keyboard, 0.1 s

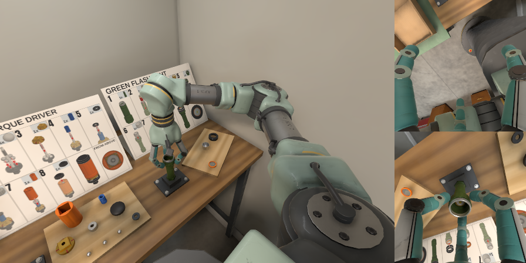R -92 454 419, 0 100 0, -97 0 25, 41, tips 0 -28 147, 27 11 147, -23 18 147. L -293 212 -60, 0 100 0, 72 0 70, 142, tips 0 82 147, 71 -41 147, -71 -41 147. Base. Head -44 39. Camera 578, 0 63 78, 100 0 0

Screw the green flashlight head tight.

R> z6 index -1 1 0
